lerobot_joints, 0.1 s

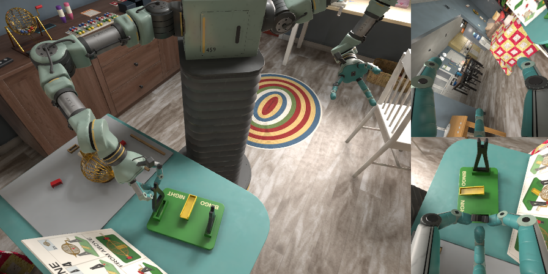R joints 85 60 -101 95 -88 58 -117, 535 -271 950, 21 48 -85, 63 -73 -26, 18, tips 0 -22 133, 17 13 132, -7 4 125. L joints -13 119 -72 135 57 98 19, 322 442 1101, 97 -24 -7, -25 -88 -41, 142, tips 0 82 147, 71 -41 147, -71 -41 147. Torso joints 421. Base. Camera 912 -166 1591, -66 9 -74, 12 99 1
{"right_j1.pos": 85.5, "right_j2.pos": 60.2, "right_j3.pos": -100.8, "right_j4.pos": 95.3, "right_j5.pos": -88.2, "right_j6.pos": 57.6, "right_j7.pos": -116.7, "right_grip.pos": 13, "right_thumb_x.pos": 0.0, "right_thumb_y.pos": -22.1, "right_thumb_z.pos": 132.8, "right_index_x.pos": 16.6, "right_index_y.pos": 12.9, "right_index_z.pos": 132.4, "right_middle_x.pos": -7.0, "right_middle_y.pos": 4.3, "right_middle_z.pos": 125.5, "left_j1.pos": -12.9, "left_j2.pos": 119.3, "left_j3.pos": -71.9, "left_j4.pos": 135.1, "left_j5.pos": 57.0, "left_j6.pos": 98.4, "left_j7.pos": 19.1, "left_grip.pos": 100, "left_thumb_x.pos": 0.0, "left_thumb_y.pos": 82.0, "left_thumb_z.pos": 146.6, "left_index_x.pos": 71.1, "left_index_y.pos": -41.1, "left_index_z.pos": 146.5, "left_middle_x.pos": -71.1, "left_middle_y.pos": -41.1, "left_middle_z.pos": 146.5, "t1.pos": 421.3, "forward.pos": 0.0, "left.pos": 0.0, "turn_left.pos": 0.0}

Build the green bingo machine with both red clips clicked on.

{"right_j1.pos": 84.4, "right_j2.pos": 59.2, "right_j3.pos": -100.6, "right_j4.pos": 93.9, "right_j5.pos": -88.1, "right_j6.pos": 56.5, "right_j7.pos": -117.0, "right_grip.pos": 2, "right_thumb_x.pos": 0.0, "right_thumb_y.pos": -14.6, "right_thumb_z.pos": 128.8, "right_index_x.pos": 12.2, "right_index_y.pos": -0.2, "right_index_z.pos": 126.9, "right_middle_x.pos": -9.5, "right_middle_y.pos": 5.3, "right_middle_z.pos": 128.0, "left_j1.pos": -12.8, "left_j2.pos": 119.2, "left_j3.pos": -72.0, "left_j4.pos": 135.1, "left_j5.pos": 56.9, "left_j6.pos": 98.4, "left_j7.pos": 19.1, "left_grip.pos": 100, "left_thumb_x.pos": 0.0, "left_thumb_y.pos": 82.0, "left_thumb_z.pos": 146.6, "left_index_x.pos": 71.1, "left_index_y.pos": -41.1, "left_index_z.pos": 146.5, "left_middle_x.pos": -71.1, "left_middle_y.pos": -41.1, "left_middle_z.pos": 146.5, "t1.pos": 421.4, "forward.pos": 0.0, "left.pos": 0.1, "turn_left.pos": 0.0}
